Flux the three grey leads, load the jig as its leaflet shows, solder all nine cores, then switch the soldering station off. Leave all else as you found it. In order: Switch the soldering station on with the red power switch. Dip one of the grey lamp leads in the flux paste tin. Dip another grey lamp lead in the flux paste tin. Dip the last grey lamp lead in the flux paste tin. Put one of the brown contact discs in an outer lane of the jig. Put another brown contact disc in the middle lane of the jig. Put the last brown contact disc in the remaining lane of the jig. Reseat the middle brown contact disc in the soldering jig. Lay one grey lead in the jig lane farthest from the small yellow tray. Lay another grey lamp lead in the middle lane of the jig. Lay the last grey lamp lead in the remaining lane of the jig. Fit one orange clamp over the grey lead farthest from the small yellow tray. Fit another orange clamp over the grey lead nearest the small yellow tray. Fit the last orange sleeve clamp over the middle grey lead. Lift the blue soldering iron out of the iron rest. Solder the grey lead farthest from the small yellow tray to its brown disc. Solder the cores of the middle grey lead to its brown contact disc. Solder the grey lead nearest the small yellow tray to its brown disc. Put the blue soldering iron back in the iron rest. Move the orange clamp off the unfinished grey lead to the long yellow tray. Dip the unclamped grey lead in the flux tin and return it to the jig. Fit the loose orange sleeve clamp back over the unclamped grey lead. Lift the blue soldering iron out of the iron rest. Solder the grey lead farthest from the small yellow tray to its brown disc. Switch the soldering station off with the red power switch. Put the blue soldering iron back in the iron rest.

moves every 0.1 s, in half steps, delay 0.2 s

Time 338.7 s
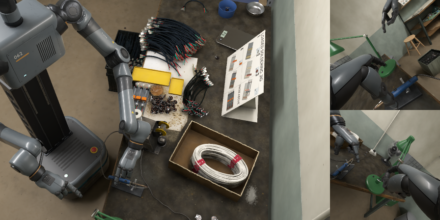C557 R418842370523597487584474453000t535577594i530610621m506540564r487537560e321824442 L474864399489595470533532589070t516512622i529395624m506456575r487460568e463805515

L506454535514500496500t501484497i499515498
L508434555519500493500t500486491i499513493
L509424567523500492500t500486485i499513486
L509424574523498492500t500489488i499511487
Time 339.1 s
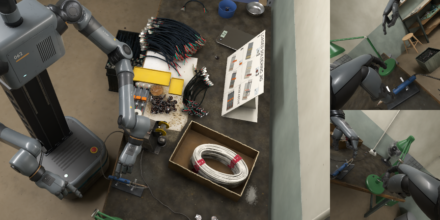C557 R418842370523597487584474453000t535577594i530610621m506540564r487537560e321824442 L476855406493597478534523591043t517494620i527413622m506456575r487460567e467802522

L510428578521498494500t500490493i499510492e534460561
L509440588518496495500t500490497i499510497
L511452595516496496500t500495499i500506499
L508470603511494499500t500497500i500505500
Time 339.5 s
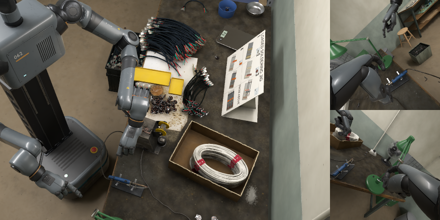C557 R418842370523597487584474453000t535577594i530610621m506540564r487537560e321823442 L478840423499600493532507594021t517480608i526428609m506456575r487460567e474795536

L507484607506492500500i500504500
L506498611504490501500
L506506611499488502500t500498500
L506512611498488501500t500499500
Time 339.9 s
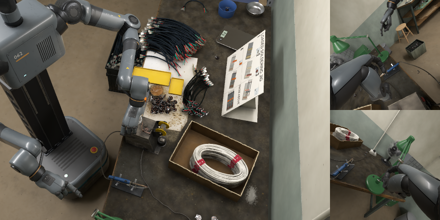C557 R418842370523597487584474453000t535577594i530610621m506540564r487537560e321823442 L480836446500600498527502596015t517477608i526433609m506456575r487460567e473789557

L506512611498490501500t500497499i500504499m500500499r500500499
L506512611499490502500t500498500i500501500m500501500
L506514611499488502500t500497499i500503499m500500499
L504516610499488502500t500499500i500498500m500500501
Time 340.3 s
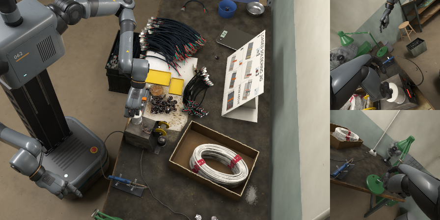C557 R418842370523597487584474453000t535577594i530610621m506540564r487537560e321823442 L481838469500600496519504598011t518474607i526436608m506456575r487460566e465777580

L503522607499488502500
L502534603500490500500i500498501r500500501
L499546600502490501500
L497560591504490501500
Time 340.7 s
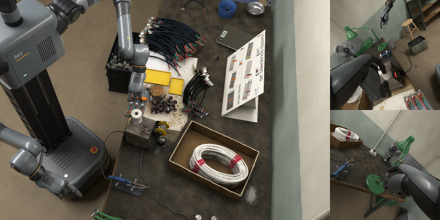C557 R418842370523597487584474453000t535577594i530610621m506540564r487537560e321823442 L482843492500600494510506599011t518473607i526434609m506456575r487460566e456758593

L494574582504492501500
L491584570506494500500
L491590562506494500500
L493594550506494500500
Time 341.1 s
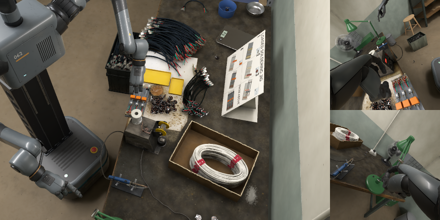C557 R418842370523597487584474453000t535577594i530610621m506540564r487537560e321823442 L481858510500600496504504600011t518473607i526434609m506456575r487460567e449758597

L492594539504496499500
L495578524502498499500
L497556510
L498528501
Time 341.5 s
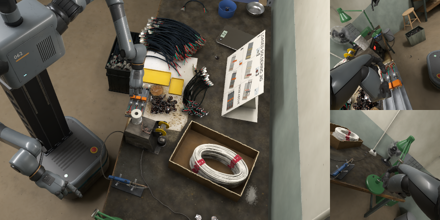C557 R418842370523597487584474453000t535577594i530610621m506540564r487537560e321823442 L480877518500600499501501600011t518473607i526434609m506456575r487460567e445770598

hold
L502500499
hold
hold
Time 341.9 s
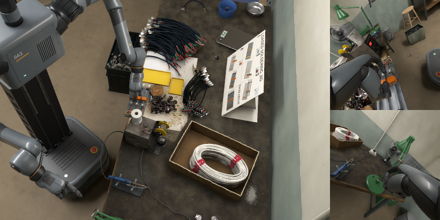C557 R418842370523597487584474453000t535577594i530610621m506540564r487537560e321823442 L480881519500600499501501600011t518473607i526434609m506456575r487460567e445773597

L500502500
L499518498
L497532495
L495534494
L499524498
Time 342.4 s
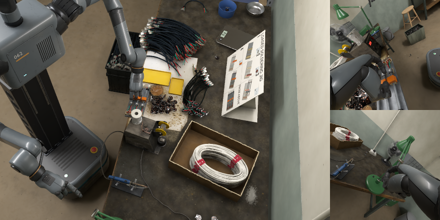C557 R418842370523597487584474453000t535577594i530610621m506540564r487537560e321823442 L480883518500600500501500600011t518473607i526434609m506456575r487460567e444777596

L500512500
L500504500
hold
hold
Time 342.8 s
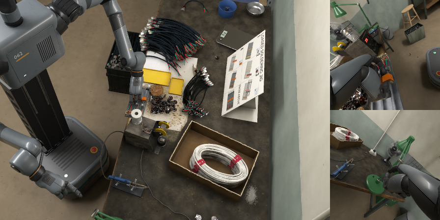C557 R418842370523597487584474453000t535577594i530610621m506540564r487537560e321823442 L480888518500600500501500600011t518473607i526434609m506456575r487460567e444780595

L500500500
L500502500
hold
hold
hold
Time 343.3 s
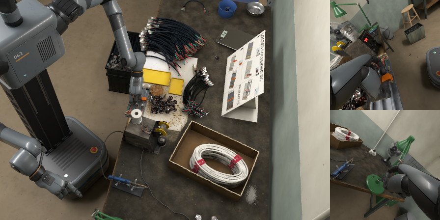C557 R418842370523597487584474453000t535577594i530610621m506540564r487537560e321823442 L479888518500600499501501600011t518473607i526434609m506456575r487460567e444780595

hold
L500502500
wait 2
Lt500497500i500503500
Lt500495500i500505500
Lt499500500
L500498500t500501500i500501500
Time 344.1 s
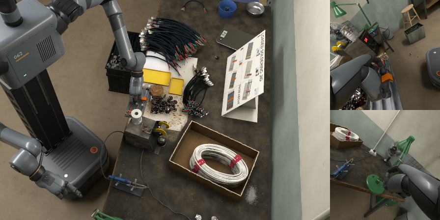C557 R418842370523597487584474453000t535577594i530610621m506540564r487537560e321823442 L480888518500600499501501600010t517473608i526436609m506456575r487460567e444780595

Lt501492496i499508495m500500498r500500498
Lt503482492i499516490m500500497r500500497
Lt503476488i498521485r500500497
Lm500500497r500500497
Lt504475488i498523485m500500497r500500497
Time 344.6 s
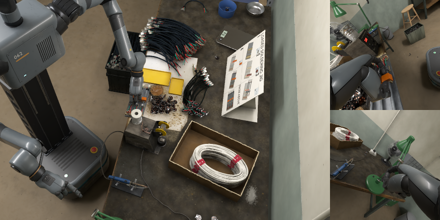C557 R418842370523597487584474453000t535577594i530610621m506540564r487537560e321823442 L479888518500600500501500600009t517472608i525437609m506456574r487460565e444780595

Lm500500497r500500497
Lm500500497r500500497
hold
Lt504476487i498523484m500500497r500499497
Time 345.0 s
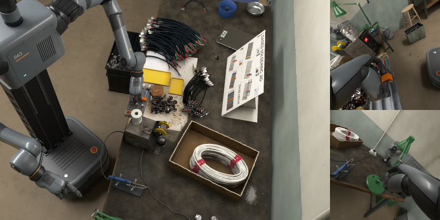C557 R418842370523597487584474453000t535577594i530610621m506540564r487537560e321823442 L480888518500600500500500600008t516471608i525437610m506456570r487460561e444780595

hold
Lt505476487m500500497r500499498
hold
hold
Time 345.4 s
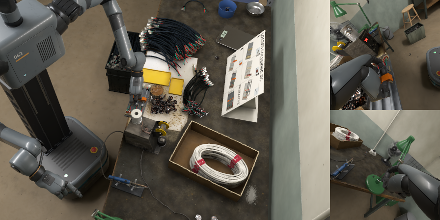C557 R418842370523597487584474453000t535577594i530610621m506540564r487537560e321823442 L480888518500600500501500600008t516471608i525437610m506456565r487459558e444780595

L500500500m500499498r500499499
L500498500
L500496500
L500494500
L500492500
L501490498
hold
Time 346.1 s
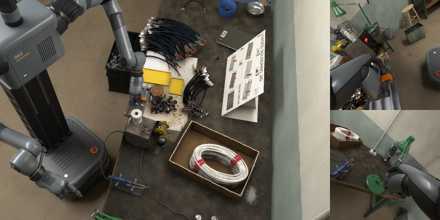C557 R418842370523597487584474453000t535577594i530610621m506540564r487537560e321823442 L479888518500600500501500600008t516471609i525438610m506455563r487458557e444780595

hold
hold
hold
hold
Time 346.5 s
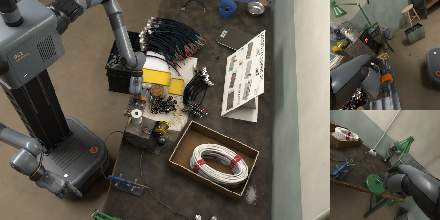C557 R418842370523597487584474453000t535577594i530610621m506540564r487537560e321823442 L479887518500600500501500600008t516471609i525438611m506455563r487458557e444779595

L501492498
L501490498
L500490500
L500490500
hold
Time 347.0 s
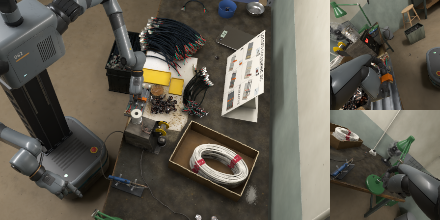C557 R418842370523597487584474453000t535577594i530610621m506540564r487537560e321823442 L480887518500600500501500600008t516471609i525438611m506455563r487458557e444779595

hold
hold
L498498499
L498502499t506476485r500499500
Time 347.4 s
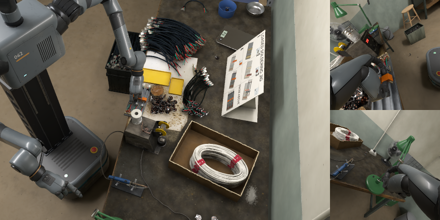C557 R418842370523597487584474453000t535577594i530610621m506540564r487537560e321823442 L480886518500600500501500600008t516471609i525438611m506455563r486458557e444779595

L500502500
L501502498
L501502498
L501502498
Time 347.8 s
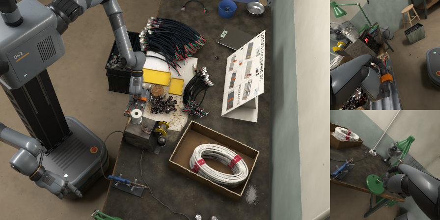C557 R418842370523597487584474453000t535577594i530610621m506540564r487537560e321823442 L479888518500600500501500600008t516471609i525438611m506455563r486457557e444780595

hold
hold
L500502500502500501500
Re475490473
Re450476445
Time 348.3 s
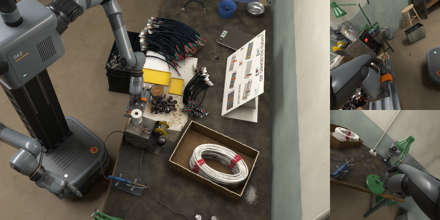C557 R418842370523597487584474453000t535577594i530610621m506540564r487537560e321823442 L480888518501600499501501600008t516471609i525438610m506455563r486457557e444780595

Re443464434
R501498498e447458434
R501498498e453454435
Re459452437
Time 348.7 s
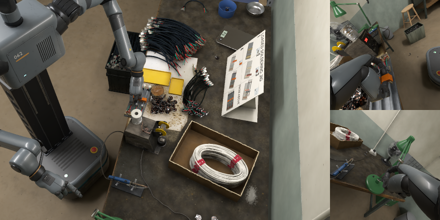C557 R418842370522597487584474453000t535577594i530610621m506540564r487537560e310817429 L480888518501600500501500600008t516471609i525438610m506455563r486457557e444780595

Re464448439
Re469446438
Re476444442
Re481442444
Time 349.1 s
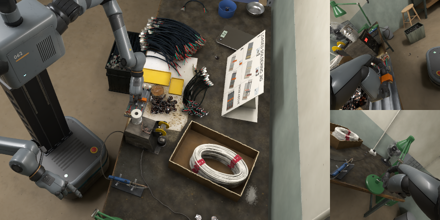C557 R418842370522597487584474453000t535577594i530610621m506540564r487537560e302806416 L480888518501600500501500600008t516471609i525438610m506455563r486457557e444780595

Re487440448
Re492442451
R501498498e496442453
Re499444456 Lt507475486
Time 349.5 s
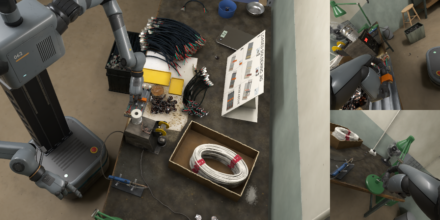C557 R418842370522597487584474453000t535577594i530610621m506540564r487537560e299794405 L480888518500600500501500600008t515471609i525438610m506455563r486457557e444780595

Re504444459
R502498501e507446464
R504502516498496499500e507466477
R508512542499492498500e503498497
